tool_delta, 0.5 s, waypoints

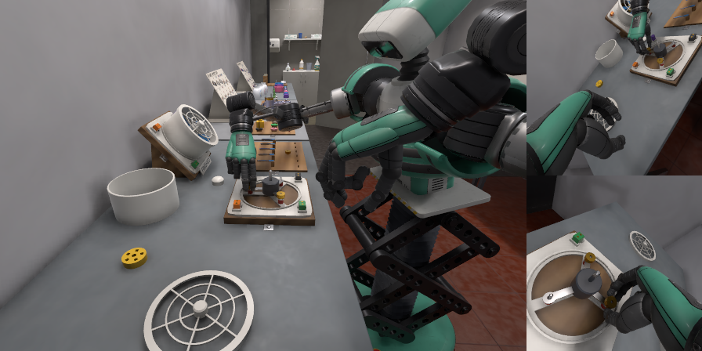R -43 331 640, 0 100 0, 5 0 -100, 20, tips 15 31 124, 24 66 125, 6 65 125, -10 40 63, -21 39 57. L 124 188 314, 0 100 1, 87 0 -49, 24, tips 15 -27 124, 24 -67 125, 6 -66 125, -10 -41 66, -21 -39 60. Camera 1237, -1 43 90, 100 1 0

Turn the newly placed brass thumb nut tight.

R501500499498500455481t500506499i499496499m500496500r500500503l500500503 L500500500500500500501t500501500m500500500l500500500
